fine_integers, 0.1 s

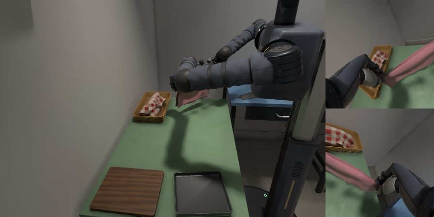R 368 -384 178, 3 -2 -100, 79 -62 4, 0, tips 14 37 125, 21 50 125, 4 52 126, -13 47 122, -28 49 109. L 511 -201 179, 3 -3 -100, -79 61 -4, 0, tips 16 -36 125, 22 -49 125, 4 -49 126, -13 -47 122, -28 -49 109. Camera 219 981 711, 28 -83 -48, -95 -30 -5
36813,-38388,17753,27953,13605,312,0,1389,3717,12453,2129,5031,12544,448,5152,12561,-1283,4712,12201,-2774,4874,10875,51131,-20140,17866,-13725,28091,-565,0,1573,-3554,12519,2200,-4894,12525,445,-4874,12592,-1284,-4735,12198,-2786,-4862,10917

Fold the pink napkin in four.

40653,-34285,17701,27218,15039,338,0,1612,4899,12045,2044,4345,12278,462,4815,12405,-1283,4705,12201,-2773,4859,10869,52927,-14686,17856,-15156,27333,-558,0,1624,-4898,12049,2058,-4136,12237,467,-4497,12408,-1281,-4808,12192,-2781,-4858,10917
